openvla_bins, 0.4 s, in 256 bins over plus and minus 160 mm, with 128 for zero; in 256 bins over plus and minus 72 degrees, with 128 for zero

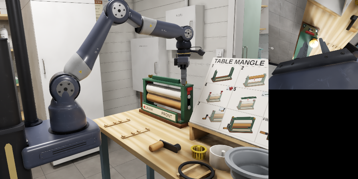R 242 -42 1077, 5 98 21, -29 21 -93, 42. Base. Camera 430, -5 -98 -21

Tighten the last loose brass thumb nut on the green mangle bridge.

128 130 128 126 94 121 47 128 128 128
